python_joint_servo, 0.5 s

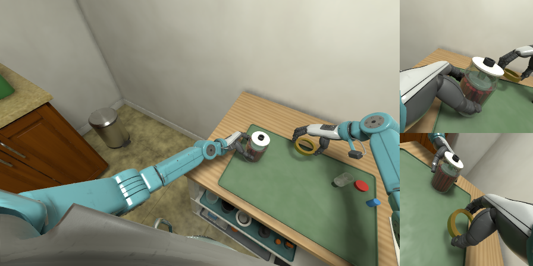R joints 43 28 -19 58 65 -73 -60, 561 -297 96, 0 0 -100, 56 83 0, 70, tips 15 4 124, 24 89 125, 6 89 125. L joints 29 2 -43 59 61 -17 25, 518 -96 61, 1 -87 -50, -100 -1 0, 72, tips 15 -5 125, 21 -94 128, 4 -90 126. Torso joints 412. Base. Camera 109 19 641, 59 15 -79, 25 -97 0
right.servo_j([0.752, 0.485, -0.329, 1.006, 1.126, -1.268, -1.055])
right.gripper.move(0.070)
right.move_thumb(0.015, 0.004, 0.124)
right.move_index(0.024, 0.089, 0.125)
right.move_middle(0.006, 0.089, 0.125)
left.servo_j([0.506, 0.027, -0.756, 1.036, 1.067, -0.294, 0.433])
left.gripper.move(0.072)
left.move_thumb(0.015, -0.005, 0.125)
left.move_index(0.021, -0.094, 0.128)
left.move_middle(0.004, -0.090, 0.126)
torso.move(0.412)
base.move(0.000, 0.000, 0.000)

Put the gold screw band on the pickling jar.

right.servo_j([0.872, 0.442, -0.403, 1.096, 1.208, -1.532, -1.159])
right.gripper.move(0.055)
right.move_thumb(0.016, 0.023, 0.124)
right.move_index(0.023, 0.079, 0.125)
right.move_middle(0.006, 0.078, 0.124)
left.servo_j([0.506, 0.025, -0.756, 1.035, 1.064, -0.293, 0.433])
left.gripper.move(0.057)
left.move_thumb(0.017, -0.035, 0.122)
left.move_index(0.022, -0.086, 0.129)
left.move_middle(0.003, -0.082, 0.125)
